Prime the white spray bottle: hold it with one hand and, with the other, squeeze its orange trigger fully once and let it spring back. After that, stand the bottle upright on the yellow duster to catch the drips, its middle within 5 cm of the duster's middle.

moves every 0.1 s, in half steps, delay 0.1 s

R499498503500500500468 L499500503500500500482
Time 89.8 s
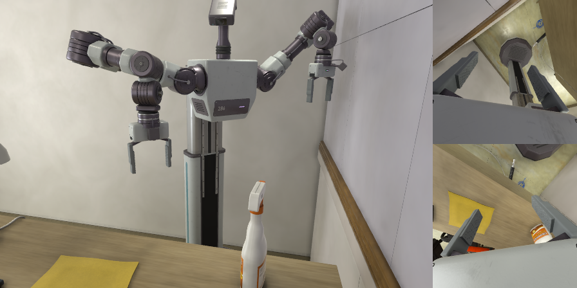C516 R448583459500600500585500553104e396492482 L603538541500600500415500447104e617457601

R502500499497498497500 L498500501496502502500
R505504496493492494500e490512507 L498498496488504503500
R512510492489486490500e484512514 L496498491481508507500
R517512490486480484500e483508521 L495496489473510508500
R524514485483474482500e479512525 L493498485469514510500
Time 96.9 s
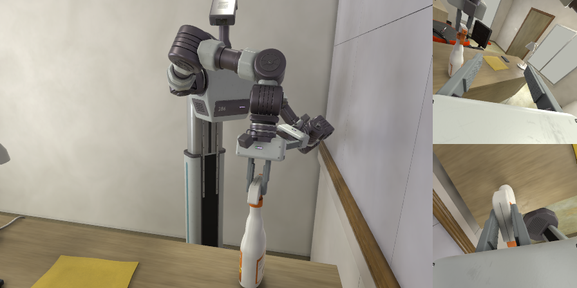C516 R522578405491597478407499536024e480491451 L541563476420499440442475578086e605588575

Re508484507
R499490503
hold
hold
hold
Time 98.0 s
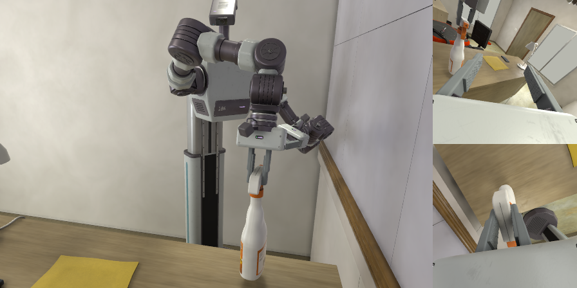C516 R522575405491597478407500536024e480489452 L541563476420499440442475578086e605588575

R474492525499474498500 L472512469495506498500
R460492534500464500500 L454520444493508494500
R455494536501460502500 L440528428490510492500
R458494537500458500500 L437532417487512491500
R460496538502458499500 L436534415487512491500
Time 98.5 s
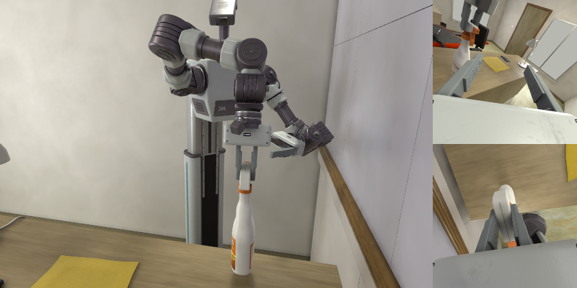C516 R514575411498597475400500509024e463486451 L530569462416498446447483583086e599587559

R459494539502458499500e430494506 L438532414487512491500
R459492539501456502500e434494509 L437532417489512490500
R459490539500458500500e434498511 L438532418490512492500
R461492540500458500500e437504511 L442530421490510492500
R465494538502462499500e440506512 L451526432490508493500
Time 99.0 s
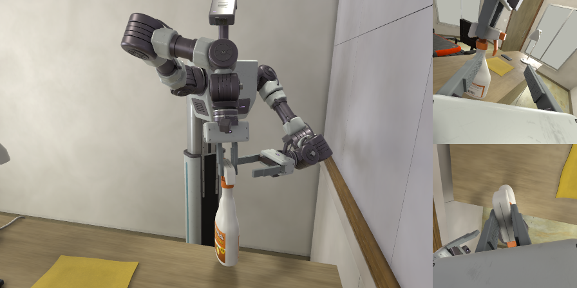C516 R504575420507597477404500473024e445486453 L515577440410499456456495590086e588577534

R469494532500466500500e450504512 L464518451492506493500
R481492522500480500500 L482510475
hold
R503492507 L503500505500500500500
hold
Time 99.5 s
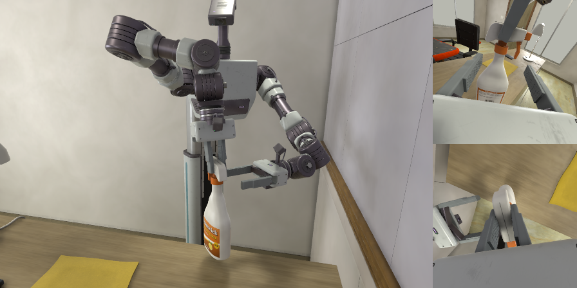C516 R500575423511597479409501458024e438486455 L510580433409500459459500591086e584571526

hold
hold
hold
hold
L499494507
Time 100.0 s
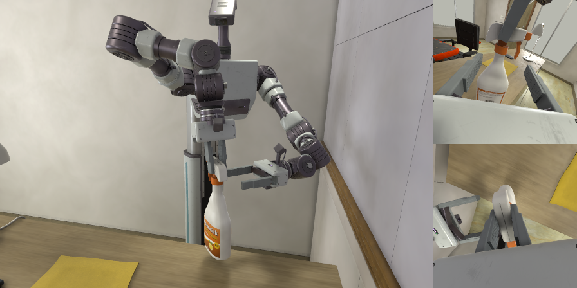C516 R500575423511597479409501458024e438486455 L510580433409500459459500591086e584571525

hold
hold
hold
L479496498
L458496491
L432496481
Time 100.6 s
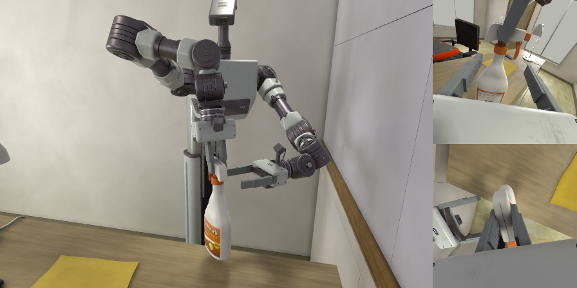C516 R500575423510597479409501458024e438486455 L508580433409500459459500591086e581571524

L422498474499498498493
L429496475
L448498482
L474496492
hold
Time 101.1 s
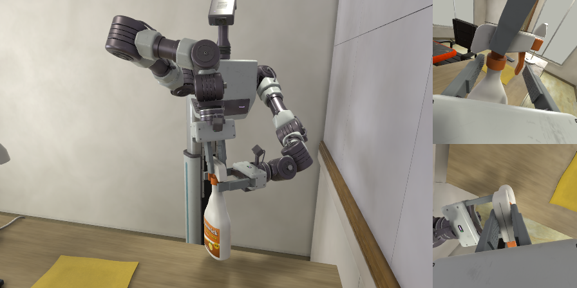C516 R500575423511597479409501458024e438486455 L492580426409501458458500591079e570567518

hold
L503498505500500500485
hold
hold
hold
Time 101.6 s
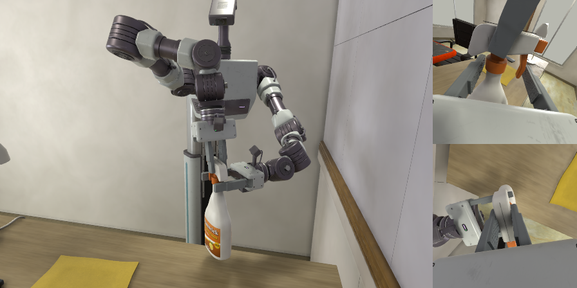C516 R500575423510597479409501458024e438486455 L492580426409501458458500591067e570567518

L501496506500500500490
L502496504
R501492502497500499500 L503496503500500500490
R501492502 L503496503500500500490
L502496504501500502490
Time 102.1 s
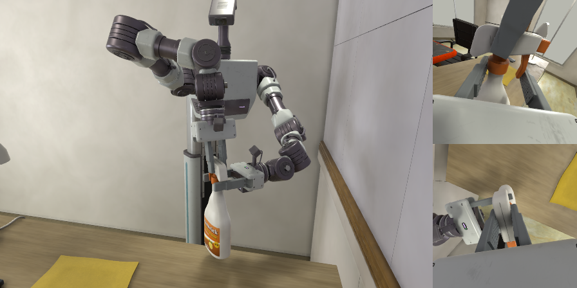C516 R500575424510598481409501458024e438486455 L492580425409501458458501591056e570566517

L501494506501500502490
L502494508501500502490
L502494508501502502490
L502496508502502504490
L502496508503500503490
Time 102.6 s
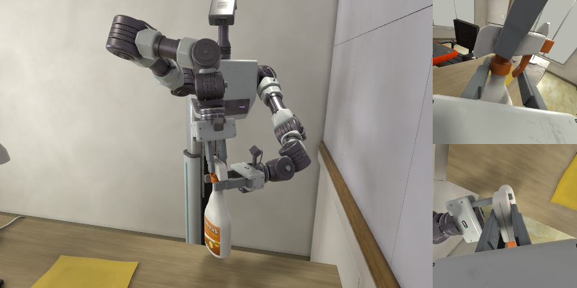C516 R500575424510597480409501458024e438486455 L492580425409501458458502591051e570565516

hold
hold
hold
L500496513501502502515
L499496516501500502527
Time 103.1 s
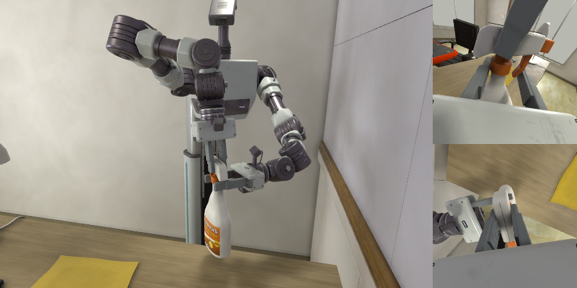C516 R500575424510598481409501458024e438486455 L492580425409501458458501591052e570566517

L499496516
hold
hold
R497494503 L503496507501502502508
R479494497 L520496515
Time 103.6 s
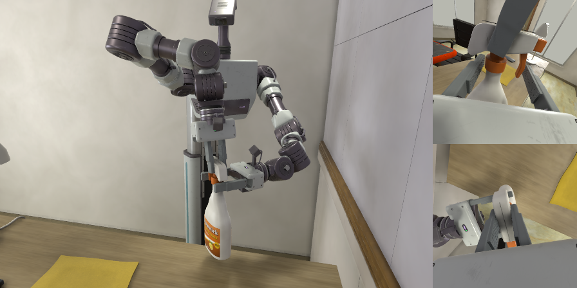C516 R500575423511597478409501458024e437486455 L492580426409500458458500591082e570568518

R453494489 L542496525500500500500
R421492477 L570496538
R399494472 L585494546
R386494467e421528530 L582496544
R386496467e428528531 L562496535
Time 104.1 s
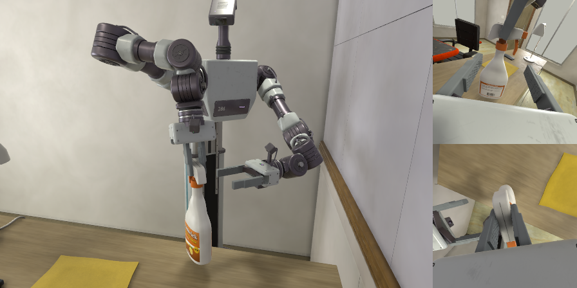C516 R481575417511597478409501458024e422492460 L507580434409501458458500591086e583573527

R387494464e435528532 L535496519
R385496465e442530531
R387494464e452526529
R385494465
R387494466498500501500 L501498506
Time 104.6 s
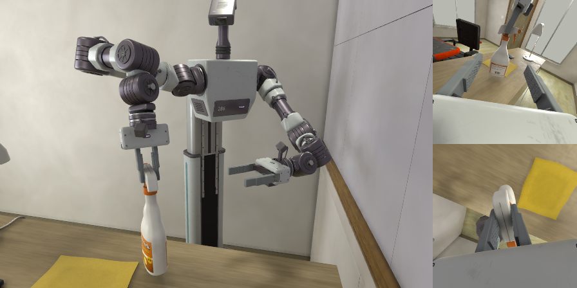C516 R453576407511597479409501458024e407499468 L512579436409501458458500591086e586573528

R386494467
R387492464
R388492463
R388496463
R395504467
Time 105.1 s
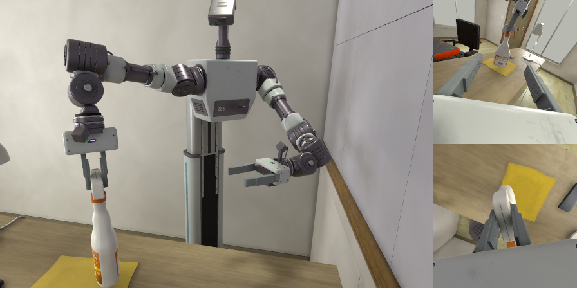C516 R425577398511597479409501458024e402504471 L512580436409501458458500591086e586573529

R418520476
R449534486
R480534494e511520486
R496522502
R503506505
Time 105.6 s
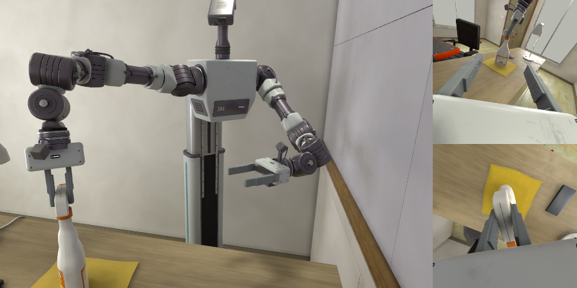C516 R412585393510597478409500458024e403507470 L512580436409501458458500591086e586573529

hold
hold
hold
hold
hold
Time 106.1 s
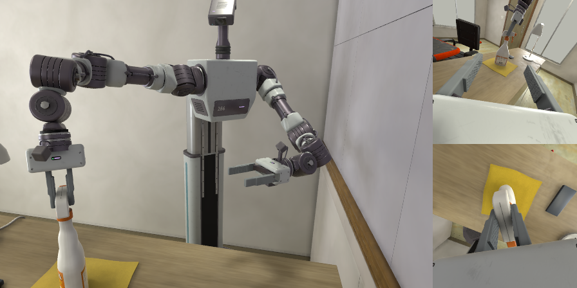C516 R412585394510597478409500458024e403507470 L512580436409500458458500591086e586573528

hold
L502498504
hold
hold
R502504504500500500520
L501496502
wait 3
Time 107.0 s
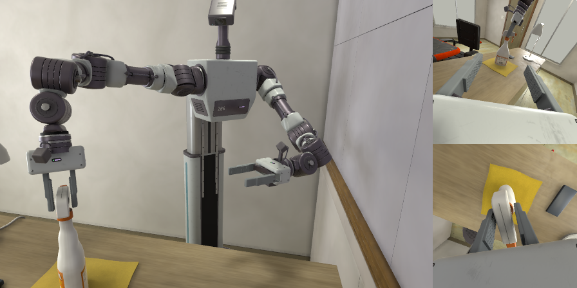C516 R412586394510597478409500458044e403508470 L512579436409500458458500591086e586573528

hold
R501484506500500500540
R499464512
R496438515
R494418520
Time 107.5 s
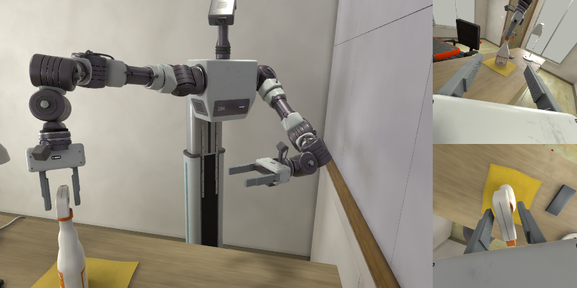C516 R412582394510597478409500458055e402506471 L512579436409500458458500591086e586573528

R494412520e506458504
R496418520e509446505
R497434517e511446504 L502498504
R499462512e511466499
Re509484496
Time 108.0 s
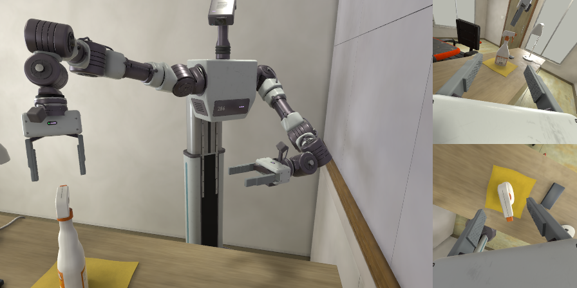C516 R411564398510597478409500458084e402497473 L512579436409500458458500591086e586573528

hold
hold
hold
hold
hold
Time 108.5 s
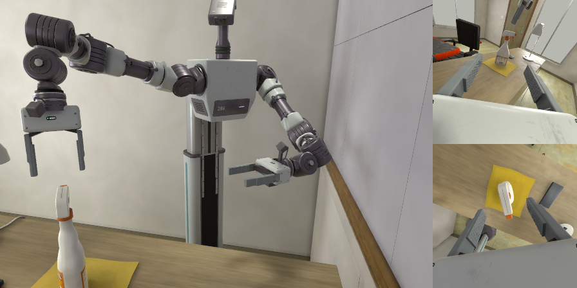C516 R410563398510597478409500458084e402496473 L512579436409500458458500591086e586573528

R503496505
R503498505
R503498505
hold
hold
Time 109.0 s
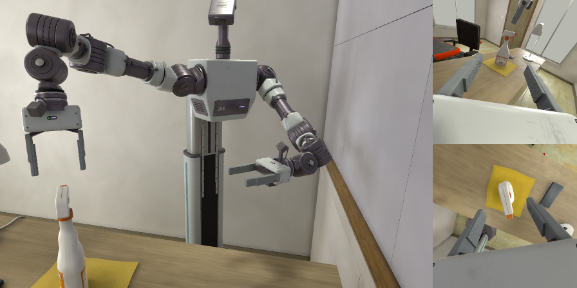C516 R411563398510597478409500458084e402497473 L512579436409500458458500591086e586573528

hold
hold
hold
hold
hold
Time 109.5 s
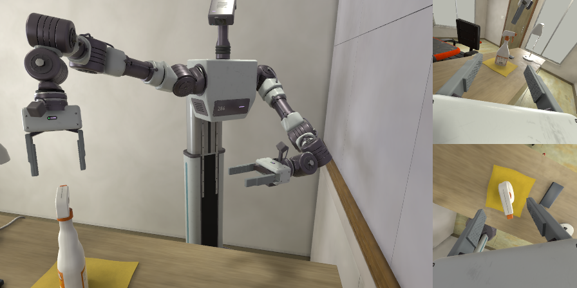C516 R411563398510597478409500458084e402497473 L512579436409500458458500591086e586573528

done
